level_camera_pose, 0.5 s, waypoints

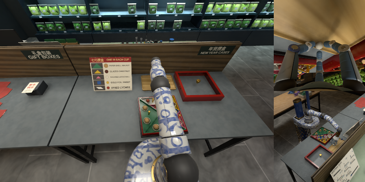R 220 721 670, 33 94 -11, 93 -30 20, 29, tips 0 -22 147, 19 11 146, -20 11 147. Base. Camera 749, 0 76 65, 100 0 0
R555680417533594489593470520029t500500500i500500500m500500500 B500500500

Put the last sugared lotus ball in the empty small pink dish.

R555681417533594489593470519021t500504500i496498500m505497500
